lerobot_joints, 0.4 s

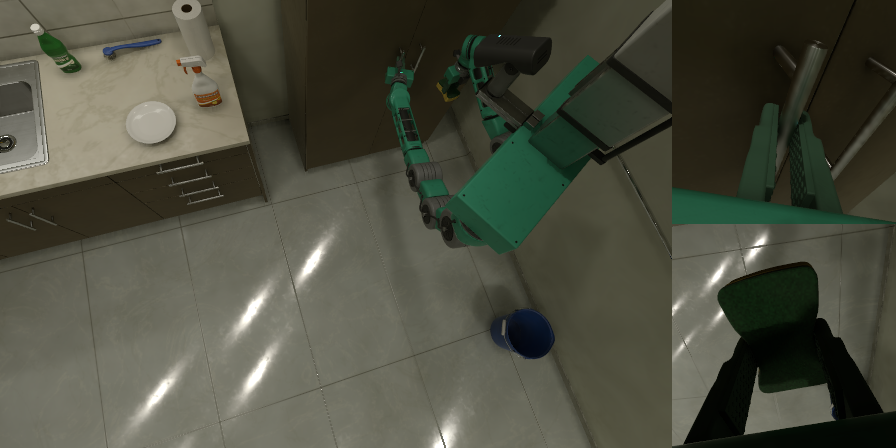R joints 19 -33 77 71 113 156 116, 385 -372 119, 0 0 -100, -37 -93 0, 46. L joints -37 32 23 29 87 -19 100, 630 -320 136, 59 -79 -15, -80 -60 0, 12. Torso joints 383. Base. Camera 137 742 1392, 13 -25 -96, -71 -69 9
{"right_j1.pos": 19.2, "right_j2.pos": -32.7, "right_j3.pos": 77.4, "right_j4.pos": 71.2, "right_j5.pos": 112.8, "right_j6.pos": 156.1, "right_j7.pos": 115.6, "right_grip.pos": 44, "left_j1.pos": -36.7, "left_j2.pos": 31.7, "left_j3.pos": 22.5, "left_j4.pos": 29.1, "left_j5.pos": 87.0, "left_j6.pos": -19.3, "left_j7.pos": 100.4, "left_grip.pos": 11, "t1.pos": 382.7, "forward.pos": 0.0, "left.pos": 0.0, "turn_left.pos": 0.0}

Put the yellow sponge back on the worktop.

{"right_j1.pos": 19.2, "right_j2.pos": -32.8, "right_j3.pos": 77.4, "right_j4.pos": 71.2, "right_j5.pos": 112.8, "right_j6.pos": 156.1, "right_j7.pos": 115.6, "right_grip.pos": 42, "left_j1.pos": -36.5, "left_j2.pos": 31.4, "left_j3.pos": 23.7, "left_j4.pos": 28.2, "left_j5.pos": 85.7, "left_j6.pos": -19.0, "left_j7.pos": 101.3, "left_grip.pos": 29, "t1.pos": 382.7, "forward.pos": 0.2, "left.pos": 0.1, "turn_left.pos": 0.0}
